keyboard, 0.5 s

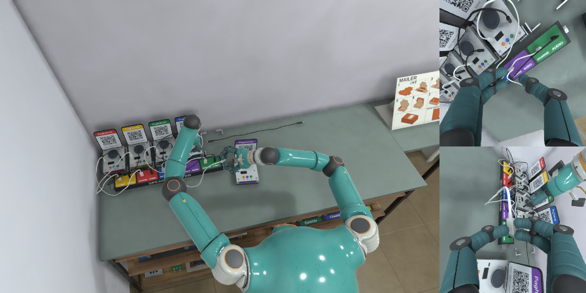R 2 1143 769, -79 55 29, -18 -64 74, 7, tips 0 -14 130, 12 10 131, -12 10 131. L -156 1195 876, -13 98 17, 85 20 -48, 18, tips 0 18 145, 12 -17 147, -12 -17 146. Base. Camera 1388, -1 80 59, 100 1 0

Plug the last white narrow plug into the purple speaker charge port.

R> a4 w15 x7 L> d16 r36 s14 i3 q13 l15
